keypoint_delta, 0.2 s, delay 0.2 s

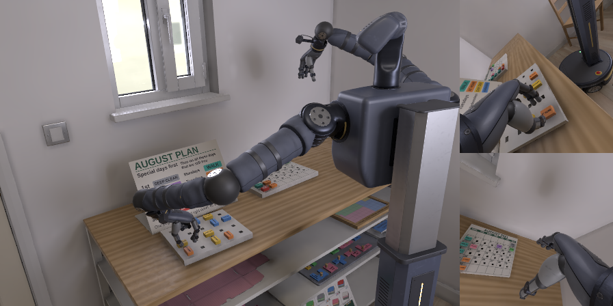R 334 228 1572, 0 100 0, -29 0 96, 96, tips 15 -12 123, 21 106 124, 4 106 125, -13 107 122, -28 104 102. L -187 674 1008, 6 100 4, -85 7 -52, 30, tips 15 -24 124, 24 -69 126, 7 -69 125, -10 -40 66, -21 -38 60. Base. Camera 745, -2 34 94, 100 6 0

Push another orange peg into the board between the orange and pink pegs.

R500500501 L500508497496500496504500500t499500500i500500500m500500500r500500500l500500499 B500500500
